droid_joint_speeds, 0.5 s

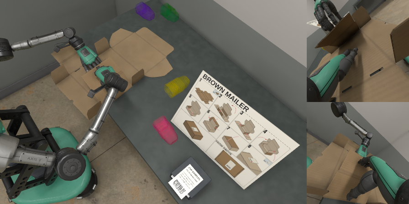R joints 43 35 -33 90 88 -79 -56, 497 -104 921, 2 20 -98, 7 98 20, 96, tips 15 -12 123, 21 105 124, 4 107 126, -13 107 122, -28 105 102. L joints 36 22 -29 76 69 -76 -65, 517 92 799, 3 -8 -100, -13 99 -8, 30, tips 55 -104 74, 27 -143 97, 3 -155 100, -18 -145 97, -39 -120 88. Torso joints 279. Base. Camera 304 -692 1794, 32 37 -87, 78 -62 2

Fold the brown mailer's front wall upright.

[-0.88, 0.46, 0.82, 0.44, 0.54, 0.40, -0.11, 0.00, 0.000, 0.000, 0.000, 0.000, 0.000, 0.000, -0.001, -0.002, 0.000, 0.000, 0.000, 0.000, 0.000, 0.000, 0.000, 0.00, 0.00, 0.00, 0.00, 0.00, 0.00, 0.00, 0.85, 0.000, 0.000, 0.000, 0.000, 0.000, 0.000, 0.000, 0.000, 0.000, 0.000, 0.000, 0.000, 0.000, 0.000, 0.000, 0.000, 0.000, 0.000, 0.000]
